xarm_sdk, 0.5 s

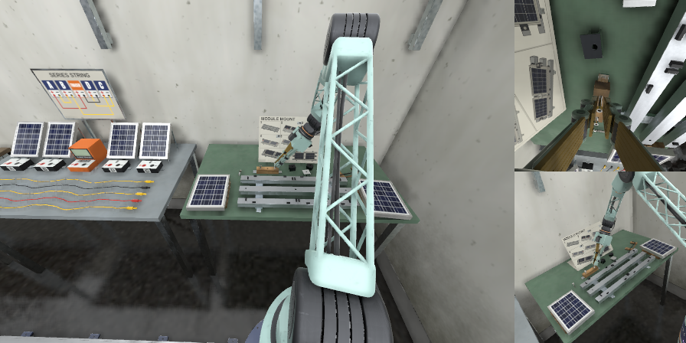R 674 -532 895, 36 41 -84, -75 66 0, 12. Base. Camera 45 156 1605, 59 -49 -64, -64 -77 0
arm.set_servo_cartesian([674.2, -531.8, 895.1, -179.8, 33.0, -131.2])
arm.set_gripper_position(58)
base.move(0.0, 0.0, 0.0)

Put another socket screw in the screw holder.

arm.set_servo_cartesian([674.6, -531.9, 884.0, -179.8, 33.0, -131.2])
arm.set_gripper_position(117)
base.move(0.0, -0.1, 0.0)
